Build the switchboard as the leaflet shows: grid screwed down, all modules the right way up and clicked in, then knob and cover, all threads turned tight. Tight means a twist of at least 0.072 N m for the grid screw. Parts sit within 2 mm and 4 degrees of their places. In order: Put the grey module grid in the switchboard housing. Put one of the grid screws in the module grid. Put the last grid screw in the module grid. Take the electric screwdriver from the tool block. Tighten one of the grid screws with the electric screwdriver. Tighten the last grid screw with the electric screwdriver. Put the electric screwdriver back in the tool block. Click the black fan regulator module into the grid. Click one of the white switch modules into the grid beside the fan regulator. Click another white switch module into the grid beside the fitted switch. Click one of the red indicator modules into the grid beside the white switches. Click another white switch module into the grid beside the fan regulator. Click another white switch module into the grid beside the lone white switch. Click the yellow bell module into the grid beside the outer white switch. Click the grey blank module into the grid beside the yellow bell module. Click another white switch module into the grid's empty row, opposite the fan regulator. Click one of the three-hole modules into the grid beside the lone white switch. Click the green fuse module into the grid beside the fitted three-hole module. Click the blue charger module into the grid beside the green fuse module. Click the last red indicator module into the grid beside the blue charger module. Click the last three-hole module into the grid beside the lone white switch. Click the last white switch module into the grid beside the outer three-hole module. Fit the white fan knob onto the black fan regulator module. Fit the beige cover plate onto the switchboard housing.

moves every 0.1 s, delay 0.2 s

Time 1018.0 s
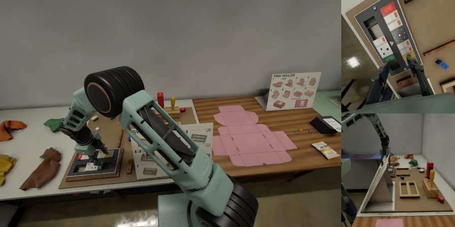C547 R414670332500600500517500599058e477544308

R524498554500539500500
R522499551500536500500
R518502542500529500500
R513504528501520500500
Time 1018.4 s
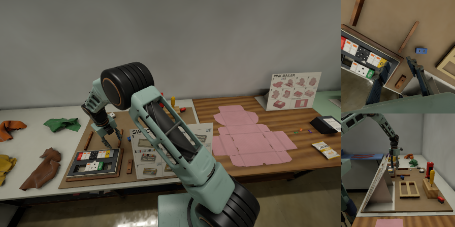C547 R424669355500600499569501572058e481545315

R506503514501510500500
R502502504
hold
R500501500
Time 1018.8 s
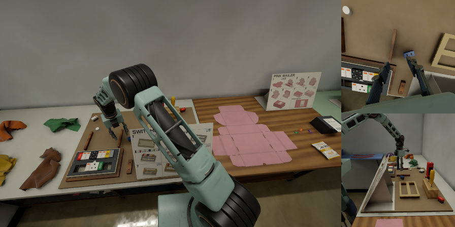C547 R429670366500600499585501552058e483548319

hold
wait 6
R502499501
R506498503
R514497508
